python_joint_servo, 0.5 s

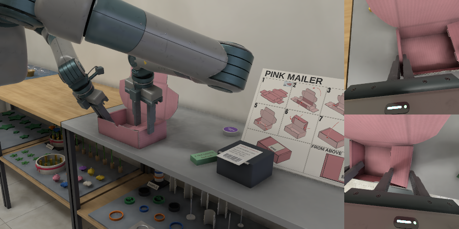R joints 65 36 -89 121 -125 76 -92, 511 -85 67, 19 20 -96, 0 -98 -20, 54. L joints 77 25 -123 127 24 -84 121, 511 106 31, 55 1 -83, 2 -100 0, 9. Torso joints 760. Base. Camera -244 -878 492, 71 62 -33, 66 -75 1
right.servo_j([1.133, 0.635, -1.561, 2.115, -2.186, 1.327, -1.610])
right.gripper.move(0.054)
left.servo_j([1.349, 0.442, -2.150, 2.216, 0.427, -1.461, 2.107])
left.gripper.move(0.009)
torso.move(0.760)
base.move(0.000, 0.000, 0.000)

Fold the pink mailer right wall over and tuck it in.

right.servo_j([1.083, 0.524, -1.707, 2.180, -2.577, 1.562, -1.418])
right.gripper.move(0.047)
left.servo_j([1.338, 0.443, -2.156, 2.210, 0.405, -1.459, 2.114])
left.gripper.move(0.019)
